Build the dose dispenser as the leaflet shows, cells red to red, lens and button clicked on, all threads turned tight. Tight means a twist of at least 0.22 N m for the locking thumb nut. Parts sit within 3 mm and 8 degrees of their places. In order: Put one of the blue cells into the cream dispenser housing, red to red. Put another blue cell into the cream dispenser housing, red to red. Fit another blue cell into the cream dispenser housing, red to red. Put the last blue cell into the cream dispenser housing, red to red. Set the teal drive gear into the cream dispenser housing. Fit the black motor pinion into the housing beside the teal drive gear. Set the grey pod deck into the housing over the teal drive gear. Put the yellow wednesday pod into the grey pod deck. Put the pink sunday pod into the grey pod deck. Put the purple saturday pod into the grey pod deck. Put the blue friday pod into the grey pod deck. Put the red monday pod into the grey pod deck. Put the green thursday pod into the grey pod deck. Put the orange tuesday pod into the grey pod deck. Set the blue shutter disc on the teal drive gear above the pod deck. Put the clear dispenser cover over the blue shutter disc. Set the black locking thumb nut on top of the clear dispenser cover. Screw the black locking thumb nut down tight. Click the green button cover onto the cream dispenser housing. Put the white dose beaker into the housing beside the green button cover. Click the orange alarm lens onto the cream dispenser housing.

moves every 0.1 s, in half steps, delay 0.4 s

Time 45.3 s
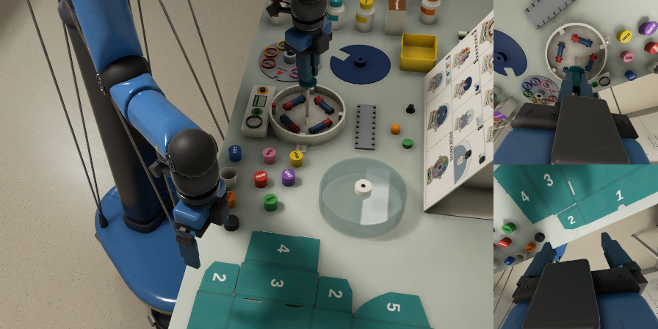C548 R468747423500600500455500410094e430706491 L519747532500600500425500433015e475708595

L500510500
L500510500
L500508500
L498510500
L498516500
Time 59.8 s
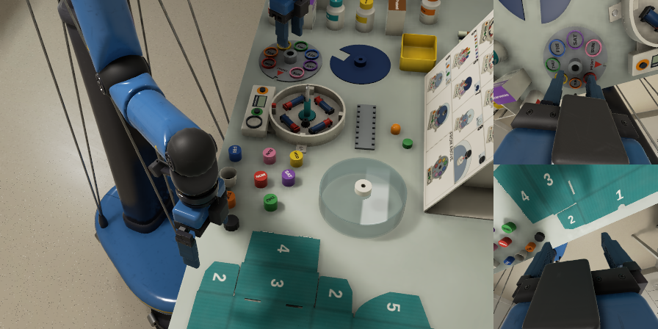C548 R468747423500600500455500410094e430706491 L512765585500600500434500425045e440704620

L500500500
L502504500
L502524500
L500542500
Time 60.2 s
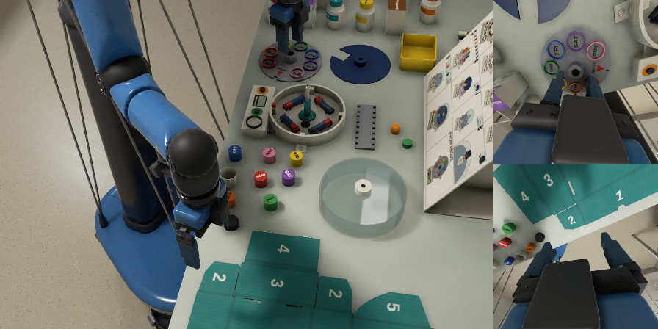C548 R468747423500600500455500410094e430706491 L512767585500600500434500425045e440704620

L500546500
L500538500
L500522500
hold
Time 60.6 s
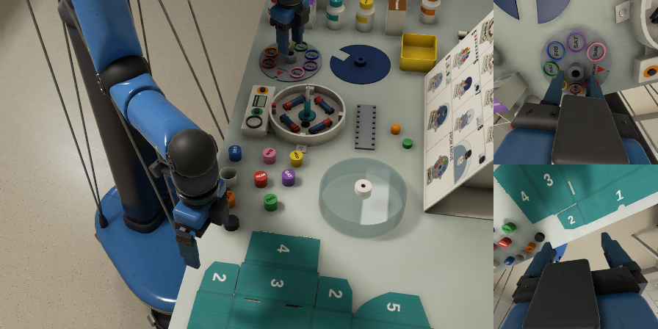C548 R468747423500600500455500410094e430706491 L512771585500600500434500425045e441704620

hold
L500498500500500500481
hold
hold
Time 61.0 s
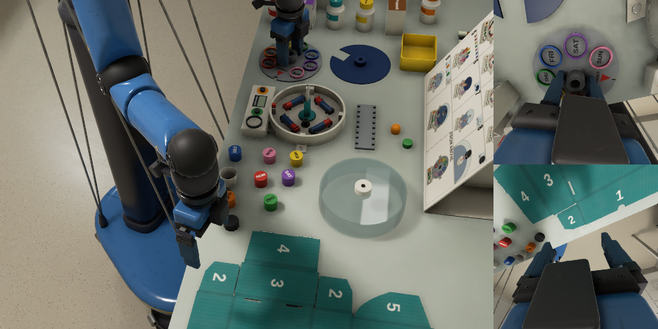C548 R468747423500600500455500410094e430706491 L512778585500600500434500425045e442704620

hold
hold
hold
hold
hold
